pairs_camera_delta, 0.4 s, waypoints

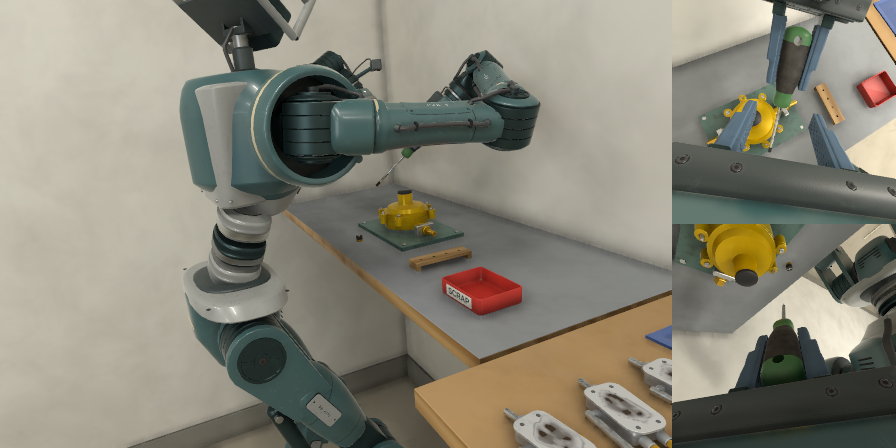R 188 -192 1070, -62 66 42, -30 30 -91, 31. L 125 -216 1081, 69 72 1, -30 30 -90, 60. Base. Camera 380, -11 -95 -29

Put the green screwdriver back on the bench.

R: position x=+0 y=+0 z=+0 grip=-31 | L: position x=+4 y=+4 z=+0 rotation rx=-0.2 ry=+0.7 rz=+0.0 | base forward=+0 left=+0 turn_left=+0.0
